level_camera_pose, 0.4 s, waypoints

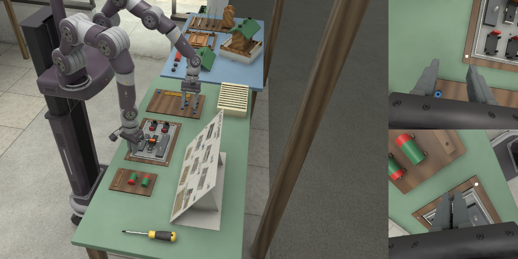R -222 986 962, -1 100 0, -84 0 54, 8. L 18 960 1265, -7 91 -42, -99 0 16, 48. Base. Camera 1074, 3 66 75, 100 -5 0
R445746491499600500416500554008 L504740566493591458401500516048 B500500500

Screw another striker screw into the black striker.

R448746497500600500405500470007
